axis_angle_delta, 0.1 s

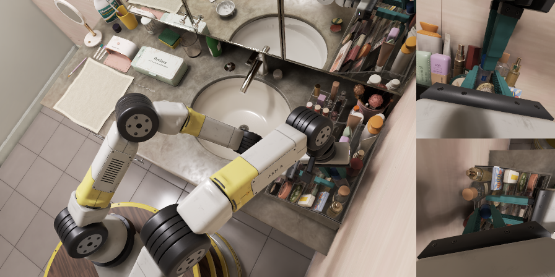R 766 -139 1054, 17 -27 -95, -67 67 -31, 27. L 762 -138 1019, 49 -87 -4, -87 -49 1, 39. Camera 531 -258 1937, 2 44 -90, 80 -54 -25

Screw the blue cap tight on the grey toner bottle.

right position: 0.2 -0.3 0.0; rotation: 0.60 0.22 -0.77 3.4; gripper: 0.0
left position: -0.9 2.3 0.3; rotation: 0.03 -0.55 0.83 0.9; gripper: 5.2
